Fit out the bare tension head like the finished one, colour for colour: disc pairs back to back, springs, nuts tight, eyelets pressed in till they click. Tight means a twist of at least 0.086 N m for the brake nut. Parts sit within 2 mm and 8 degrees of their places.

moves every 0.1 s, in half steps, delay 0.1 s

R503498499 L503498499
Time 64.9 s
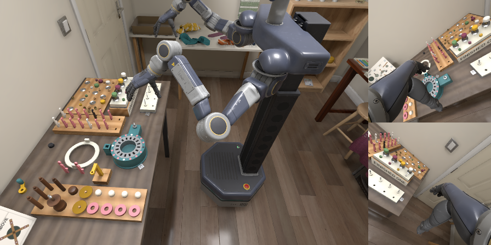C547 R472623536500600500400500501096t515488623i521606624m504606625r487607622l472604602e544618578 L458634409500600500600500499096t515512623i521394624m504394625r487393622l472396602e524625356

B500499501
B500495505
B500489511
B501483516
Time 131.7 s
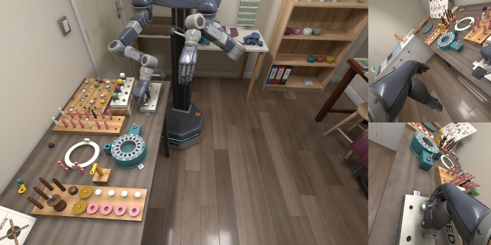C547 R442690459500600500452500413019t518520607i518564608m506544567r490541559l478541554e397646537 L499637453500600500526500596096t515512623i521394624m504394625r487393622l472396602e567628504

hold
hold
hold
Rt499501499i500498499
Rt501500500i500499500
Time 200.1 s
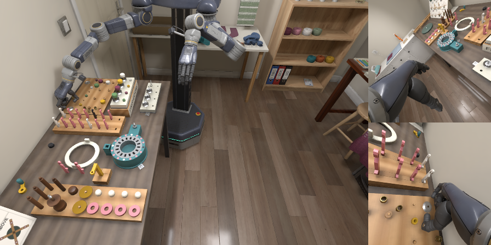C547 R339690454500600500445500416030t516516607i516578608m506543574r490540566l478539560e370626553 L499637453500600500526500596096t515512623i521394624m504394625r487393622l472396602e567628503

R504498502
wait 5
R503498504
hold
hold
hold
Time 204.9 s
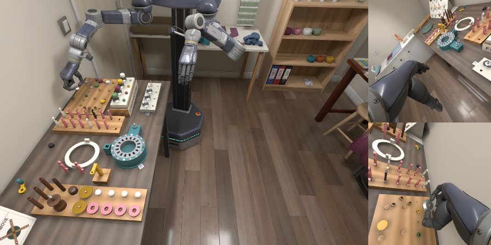C547 R356665463500600500445499416018t517524607i517568608m506545564r490542557l478541553e362610565 L499637453500600500526500596096t515512623i521394624m504394625r487393622l472396602e568628503

R600492550e496478516
R602490551e500474509
R602490551
R601490549
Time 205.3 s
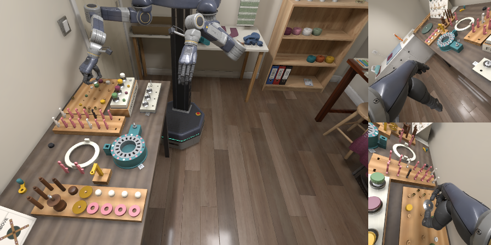C547 R378663474500600500445499416018t517524607i517568608m506545564r490542557l478541552e361605570 L499637453500600500526500596096t515512623i521394624m504394625r487393622l472396602e567628503

R601490549
R600492550e513482475
R600490550e517478468
R600490550e522482460
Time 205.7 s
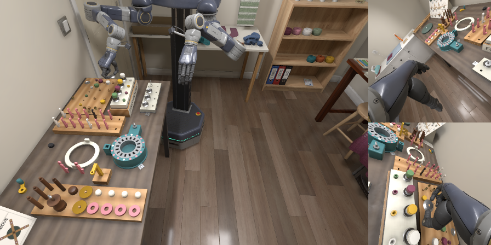C547 R399661485500600500445500416018t517524607i517568608m506545564r490542557l478541552e362601568 L499637453500600500526500596096t515512623i521394624m504394625r487393622l472396602e567628503

R600490550e526488453
R600490550e535486444
R597492551
R597494551
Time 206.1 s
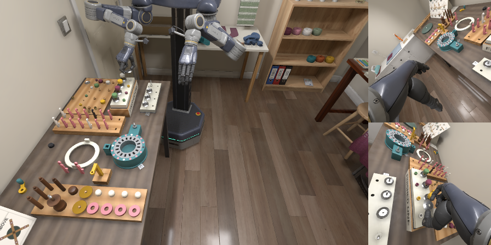C547 R421659496500600500445500416018t517524607i517568608m506545564r490542557l478541552e368597558 L499637453500600500526500596096t515512623i521394624m504394625r487393622l472396602e567628504

R592510548
R582540543e565516428
R559570530e553532440
R530590516e536544460
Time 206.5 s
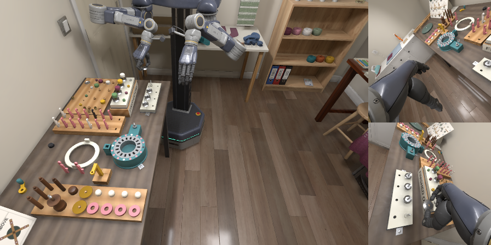C547 R441662506500600500445500416018t517524607i517568608m506545564r490542557l478541552e380598543 L499637453500600500526500596096t515512623i521394624m504394625r487393622l472396602e567628503

R510588508
R500570504
R498546504
R499520502
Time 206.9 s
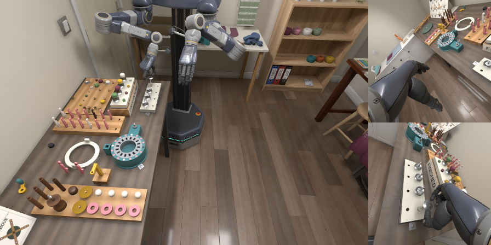C547 R445680508500600500445500416018t517524607i517568608m506545564r490542557l478541552e385608536 L499637453500600500526500596096t515512623i521394624m504394625r487393622l472396602e567628503

hold
hold
R499500502
hold
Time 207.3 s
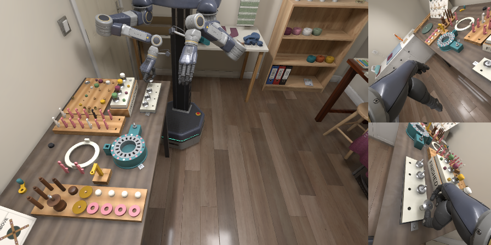C547 R445683508500600500445500416018t517524607i517568608m506545564r490542557l478541552e386610536 L499637453500600500526500596096t515512623i521394624m504394625r487393622l472396602e567628504

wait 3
R499498502
hold
hold
R499500502
R499502502
R499504502
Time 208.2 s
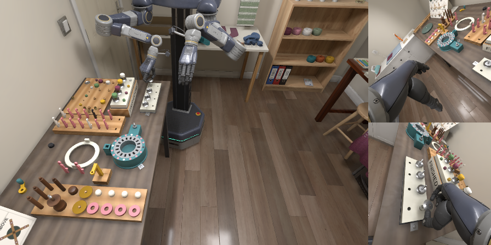C547 R445683508500600500445500416018t517524607i517568608m506545564r490542557l478541552e385610536 L499637453500600500526500596096t515512623i521394624m504394625r487393622l472396602e567628503

R499508502
R499514502
R501522503e505508496
R501528503e507512495
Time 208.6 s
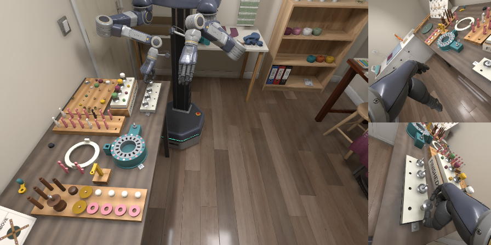C547 R445686508500600500445500416018t517524607i517568608m506545564r490542557l478541552e385611536 L499637453500600500526500596096t515512623i521394624m504394625r487393622l472396602e567628503

R499530502e505514496
R499524502
R499514502
hold
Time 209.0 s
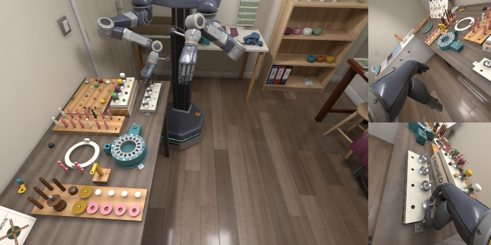C547 R445692508500600500445500416018t517524607i517568608m506545564r490542557l478541552e387614535 L499637453500600500526500596096t515512623i521394624m504394625r487393622l472396602e567627504

hold
hold
Rt500502499i500497499
Rt500501500i500499500
Rt500498500i500502500
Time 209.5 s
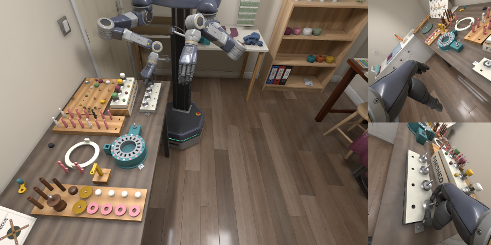C547 R445692508500600500445500416018t517524607i517568608m506545564r490542557l478541552e387614535 L499637453500600500526500596096t515512623i521394624m504394625r487393622l472396602e567628504

Rt500497500i500503500
Rt500496500i500504500
Rt500498500m500499503r500500502l500500502
Rm500500506
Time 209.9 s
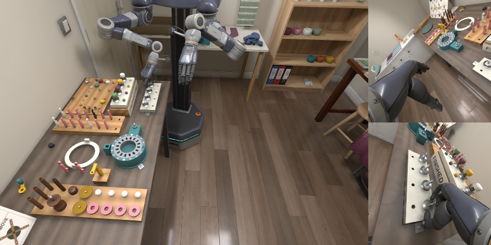C547 R445692508500600500445500416023t517520607i517572608m506544564r490542557l478541553e387614535 L499637453500600500526500596096t515512623i521394624m504394625r487393622l472396602e567628504

Rt500501499m500499507r500499506l501498503
Rm500500506l501498503
Ri499500500m500500504r500500503l500500503
R501492503r500500502l500500503
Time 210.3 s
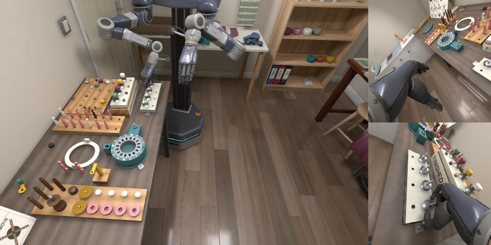C547 R445692508500600500445500416022t517521606i517572608m506544572r490541563l479539556e387614535 L499637453500600500526500596096t515512623i521394624m504394625r487393622l472396602e567628504

R501478503r500500502
R498460504m500500501
R499442502r500499501l500499501e493466508
R499436502e495462509
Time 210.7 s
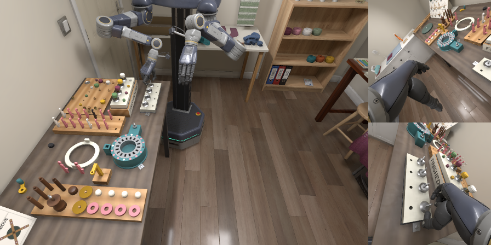C547 R445686508500600500445500416022t517521606i517572608m506544574r490541565l479540559e386612536 L499637453500600500526500596096t515512623i521394624m504394625r487393622l472396602e567628504

R501442503e495468509
R501460503e496478507
R499482502
R499496502
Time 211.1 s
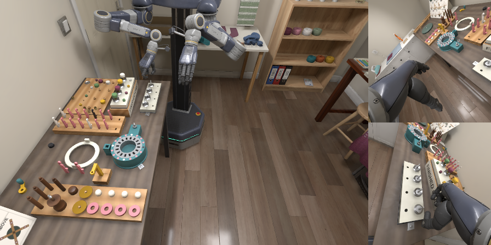C547 R445675508500600500445500416022t517521606i517572608m506544574r490540566l478539560e385605537 L499637453500600500526500596096t515512623i521394624m504394625r487393622l472396602e567628503

hold
hold
Re496518500
Re492554502
Re488578505 Le498504499
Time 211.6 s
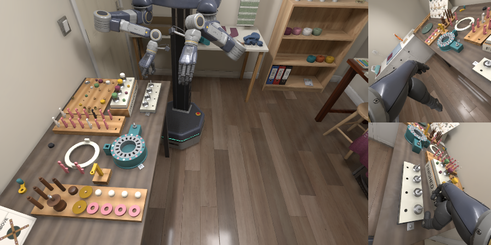C547 R445675508500600500445500416022t517521606i517572608m506544574r490540566l478539560e384606537 L499637453500600500526500596096t515512623i521394624m504394625r487393622l472396602e567627504

Re491584509
R499498502e499584511
Re502582513
Re508578514
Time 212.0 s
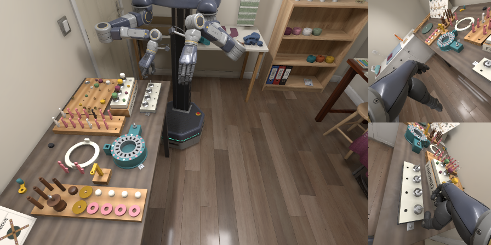C547 R445675508500600500445500416022t517521606i517572608m506544574r490540566l478539560e382624539 L499637453500600500526500596096t515512623i521394624m504394625r487393622l472396602e567628503

Re513574514
Re516570516
Re516554513
hold
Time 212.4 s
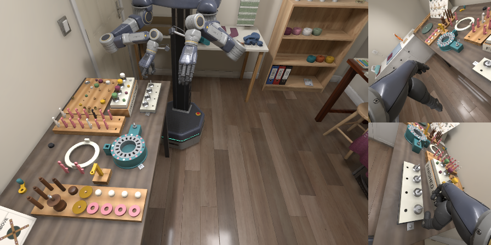C547 R445675508500600500445500416022t517521606i517572608m506544574r490540566l478539560e385640542 L499637453500600500526500596096t515512623i521394624m504394625r487393622l472396602e567628503

hold
hold
R499478502t499495501i499505500e494468490
R495454504e487436482
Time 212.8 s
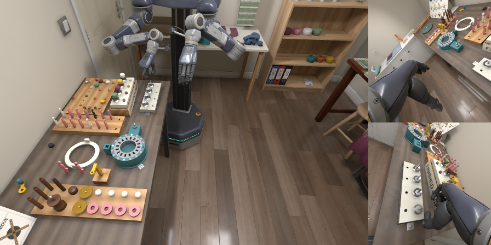C547 R445675508500600500445500416022t517521606i517572608m506544574r490540566l478539560e385643543 L499637453500600500526500596096t515512623i521394624m504394625r487393622l472396602e567628503

R479434505500498500500e467410493
R456428505500494500500e445394522
R426448510500492500500e418416567
R402478512500490500500e406466608
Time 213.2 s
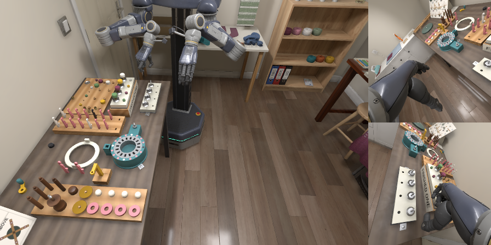C547 R440662508500600500447500415029t516516607i516577608m506544574r490540566l478539560e379625543 L499637453500600500526500596096t515512623i521394624m504394625r487393622l472396602e567628503

R392498514500490500500e414504631
R390508513500490500500e432518641
R392512514500490500500e450522646
R392512514500490500500e468522645
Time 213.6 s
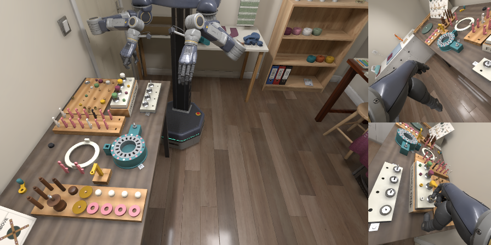C547 R418660511500600500454500411029t516516607i516577608m506544574r490540566l478539560e361622569 L499637453500600500526500596096t515512623i521394624m504394625r487393622l472396602e567628504

R393510512499490502500e483518634
R393512512499490502500e498520620
R393512512500490500500e507522607
R391510511500490500500e513516589
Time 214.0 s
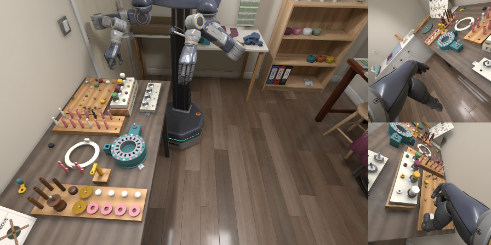C547 R394663513500600500461500408029t516516607i516577608m506544574r490540566l478539560e356626599 L499637453500600500526500596096t515512623i521394624m504394625r487393622l472396602e567628503

R393512512499490502500e515514572
R393510512499490502500e514508553
R393510512499490502500e513510539
R395512513499490502500e511512526
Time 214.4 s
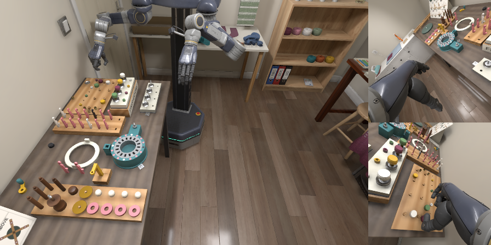C547 R370666515500600500468500405029t516516607i516577608m506544574r490540566l478539560e359629616 L499637453500600500526500596096t515512623i521394624m504394625r487393622l472396602e567628503

R400526511500488500500e508518514
R408542509500488500500e507524504
R433566509499490502500e510536499
R460582506499490502500e513542498
